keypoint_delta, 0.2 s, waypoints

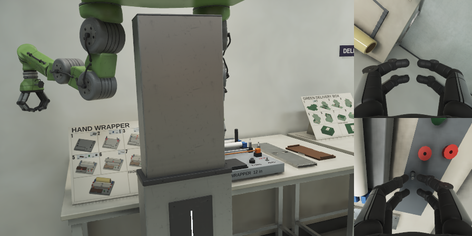R 214 378 1659, 1 100 0, -54 0 84, 16, tips 19 -16 146, 18 16 146, -18 16 147, -18 -15 146. L -647 150 1310, 0 100 0, -61 0 -79, 14, tips 18 15 131, 18 -15 131, -18 -15 130, -18 15 131. Base. Camera 462, -1 15 99, 100 4 0

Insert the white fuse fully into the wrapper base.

R500500500495500508505500493t500505500i500496500m500495500r500505500 L500500500t500500500i500500500m500500500r500500500 B500500500
